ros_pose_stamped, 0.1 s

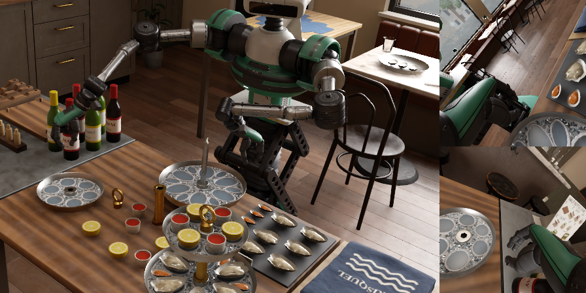R 659 -375 136, -1 1 -100, 87 -50 -1, 16, tips 15 31 124, 24 62 125, 7 62 125, -10 40 66, -21 39 60. L 300 140 143, -1 1 -100, 87 -50 -1, 16, tips 15 -32 124, 23 -63 125, 6 -62 125, -10 -40 66, -22 -39 59. Base. Camera 1735 1004 1061, -73 -50 -46, -61 79 9
right_pose: {position: {x: 0.6588, y: -0.3754, z: 0.1356}, orientation: {x: -0.865, y: -0.502, z: 0.003, w: 0.006}}
right_gripper: {position: 0.0160}
right_thumb: {thumb_x: 0.0148, thumb_y: 0.0314, thumb_z: 0.1244}
right_index: {index_x: 0.0236, index_y: 0.0624, index_z: 0.1253}
right_middle: {middle_x: 0.0068, middle_y: 0.0624, middle_z: 0.1254}
right_ring: {ring_x: -0.0096, ring_y: 0.0398, ring_z: 0.0658}
right_little: {little_x: -0.0211, little_y: 0.0389, little_z: 0.0597}
left_pose: {position: {x: 0.3000, y: 0.1404, z: 0.1428}, orientation: {x: -0.866, y: -0.499, z: 0.002, w: 0.006}}
left_gripper: {position: 0.0157}
left_thumb: {thumb_x: 0.0147, thumb_y: -0.0318, thumb_z: 0.1244}
left_index: {index_x: 0.0232, index_y: -0.0628, index_z: 0.1254}
left_middle: {middle_x: 0.0063, middle_y: -0.0621, middle_z: 0.1248}
left_ring: {ring_x: -0.0098, ring_y: -0.0399, ring_z: 0.0659}
left_little: {little_x: -0.0217, little_y: -0.0394, little_z: 0.0592}
base: {forward: 0.0000, left: 0.0000, turn_left: 0.000}

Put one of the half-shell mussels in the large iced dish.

right_pose: {position: {x: 0.6589, y: -0.3707, z: 0.1376}, orientation: {x: -0.865, y: -0.502, z: 0.005, w: 0.004}}
right_gripper: {position: 0.0162}
right_thumb: {thumb_x: 0.0151, thumb_y: 0.0314, thumb_z: 0.1244}
right_index: {index_x: 0.0245, index_y: 0.0625, index_z: 0.1252}
right_middle: {middle_x: 0.0068, middle_y: 0.0621, middle_z: 0.1254}
right_ring: {ring_x: -0.0097, ring_y: 0.0400, ring_z: 0.0655}
right_little: {little_x: -0.0213, little_y: 0.0394, little_z: 0.0593}
left_pose: {position: {x: 0.3007, y: 0.1450, z: 0.1426}, orientation: {x: -0.866, y: -0.499, z: 0.004, w: 0.004}}
left_gripper: {position: 0.0153}
left_thumb: {thumb_x: 0.0148, thumb_y: -0.0325, thumb_z: 0.1245}
left_index: {index_x: 0.0234, index_y: -0.0636, index_z: 0.1259}
left_middle: {middle_x: 0.0063, middle_y: -0.0619, middle_z: 0.1248}
left_ring: {ring_x: -0.0098, ring_y: -0.0398, ring_z: 0.0659}
left_little: {little_x: -0.0215, little_y: -0.0391, little_z: 0.0584}
base: {forward: 0.0000, left: 0.0299, turn_left: 0.001}
